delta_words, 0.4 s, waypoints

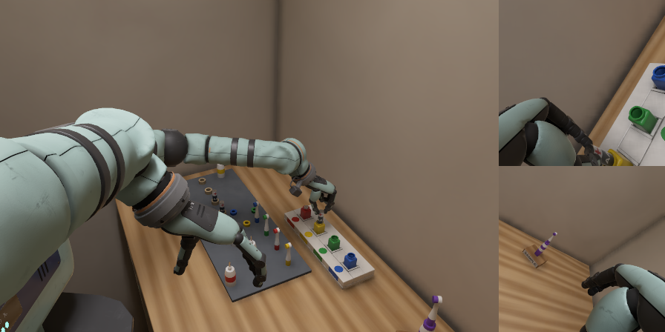R -45 381 350, 0 100 0, 99 0 -10, 81, tips 13 -10 103, 18 89 104, 3 90 105. L 184 683 836, 1 100 0, -98 1 -18, 4, tips 13 -26 104, 14 -48 105, 5 -38 53. Base. Camera 1586, -1 54 84, 100 2 0

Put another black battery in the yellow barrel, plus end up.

R right 0 tipaway 0 L down 26 away 1 tipaway 0 close 4t500489497i502510496m500500500 B500500500
